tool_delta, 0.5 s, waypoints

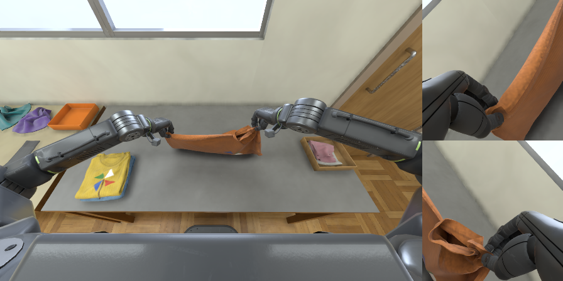R 172 406 349, -5 99 11, -37 -12 92, 0, tips 14 36 102, 17 49 105, 4 48 105, -11 43 103, -23 46 92. L -176 467 358, 4 100 8, -45 9 -89, 0, tips 14 -37 102, 18 -48 105, 3 -47 105, -11 -41 102, -23 -43 92. Base. Head 0 54. Camera 1491, 0 82 58, 100 0 0

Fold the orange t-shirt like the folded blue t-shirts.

R483547456501499503500t501510496i500491497m499496499r500500500l500500500 L480457460499500498500t500488495i499511496m500504498r500500500l500500500 B500500500
